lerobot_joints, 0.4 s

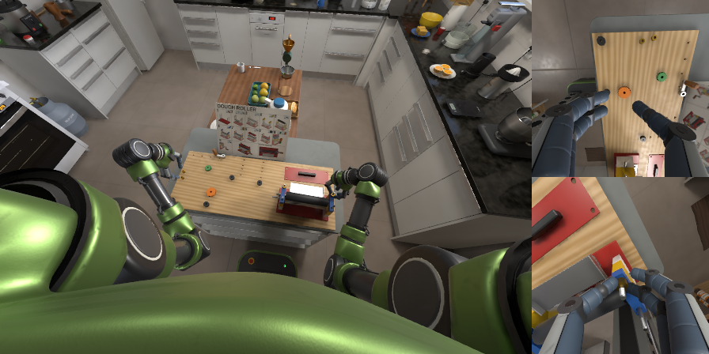R joints 15 -1 110 37 -99 112, 460 -262 1058, -4 -3 -100, -46 -89 5, 13, tips 0 -12 146, 12 22 146, -12 14 148. L joints 40 3 124 29 -96 144, 426 440 1162, 0 0 -100, 99 -13 0, 32, tips 0 25 146, 12 -24 146, -12 -25 147. Torso joints 839. Base. Head 8 62. Camera 97 9 1825, 47 6 -88, 13 -99 0
{"right_j1.pos": 15.4, "right_j2.pos": -0.7, "right_j3.pos": 110.5, "right_j4.pos": 37.3, "right_j5.pos": -99.4, "right_j6.pos": 112.3, "right_grip.pos": 10, "right_thumb_x.pos": 0.0, "right_thumb_y.pos": -11.8, "right_thumb_z.pos": 145.8, "right_index_x.pos": 11.5, "right_index_y.pos": 22.1, "right_index_z.pos": 146.4, "right_middle_x.pos": -11.5, "right_middle_y.pos": 14.3, "right_middle_z.pos": 147.9, "left_j1.pos": 40.0, "left_j2.pos": 3.4, "left_j3.pos": 123.8, "left_j4.pos": 28.7, "left_j5.pos": -96.5, "left_j6.pos": 144.0, "left_grip.pos": 26, "left_thumb_x.pos": 0.0, "left_thumb_y.pos": 25.2, "left_thumb_z.pos": 145.8, "left_index_x.pos": 11.5, "left_index_y.pos": -24.2, "left_index_z.pos": 146.4, "left_middle_x.pos": -11.5, "left_middle_y.pos": -24.5, "left_middle_z.pos": 147.0, "t1.pos": 838.6, "forward.pos": 0.0, "left.pos": 0.0, "turn_left.pos": 0.0, "pan.pos": 7.6, "tilt.pos": 61.9}

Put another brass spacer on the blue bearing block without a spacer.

{"right_j1.pos": 15.3, "right_j2.pos": -0.7, "right_j3.pos": 110.3, "right_j4.pos": 37.2, "right_j5.pos": -99.2, "right_j6.pos": 112.3, "right_grip.pos": 10, "right_thumb_x.pos": 0.0, "right_thumb_y.pos": -12.7, "right_thumb_z.pos": 145.7, "right_index_x.pos": 11.5, "right_index_y.pos": 22.1, "right_index_z.pos": 146.3, "right_middle_x.pos": -11.5, "right_middle_y.pos": 13.3, "right_middle_z.pos": 147.9, "left_j1.pos": 40.9, "left_j2.pos": 4.6, "left_j3.pos": 119.0, "left_j4.pos": 31.2, "left_j5.pos": -95.6, "left_j6.pos": 138.3, "left_grip.pos": 18, "left_thumb_x.pos": 0.0, "left_thumb_y.pos": 18.2, "left_thumb_z.pos": 143.8, "left_index_x.pos": 11.5, "left_index_y.pos": -20.2, "left_index_z.pos": 145.4, "left_middle_x.pos": -11.5, "left_middle_y.pos": -19.5, "left_middle_z.pos": 145.0, "t1.pos": 838.4, "forward.pos": 0.0, "left.pos": 0.2, "turn_left.pos": 0.0, "pan.pos": 7.6, "tilt.pos": 61.9}
